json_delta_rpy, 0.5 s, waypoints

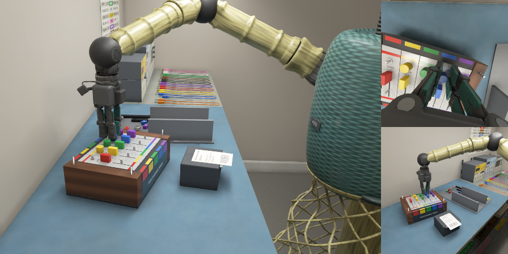R 841 -6 124, 0 1 -100, -34 -94 0, 18. Base. Camera 708 902 511, -11 -92 -38, -99 10 4

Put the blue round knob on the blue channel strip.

{"arm": {"position": {"x": -0.9, "y": -0.1, "z": -17.2}, "rotation": {"roll": -0.2, "pitch": 0.1, "yaw": 0.1}, "grip": 0.00}}
